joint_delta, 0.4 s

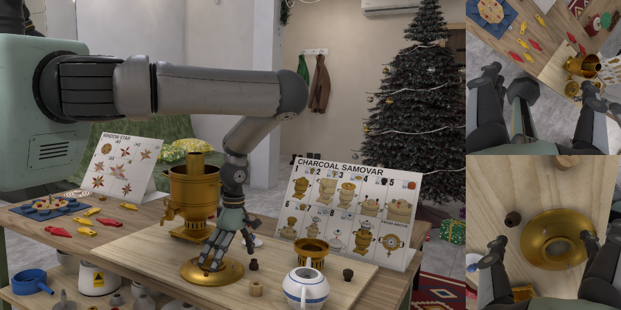R joints 91 44 -120 104 -63 -7 -23, 477 -259 60, 0 -2 -100, -99 15 0, 125, tips 0 -72 145, 23 102 130, 0 70 147, -23 102 129. L joints 34 128 12 136 -69 43 -87, 358 346 530, 43 -6 -90, 52 -80 30, 126, tips 0 76 145, 23 -74 147, 0 -74 147, -23 -74 147. Torso joints 781. Base. Camera -381 -818 536, 82 54 -19, 55 -83 1

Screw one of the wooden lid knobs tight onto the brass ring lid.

R540523502502490546362471t500514500i500501499m500483500r500500500 B500500500
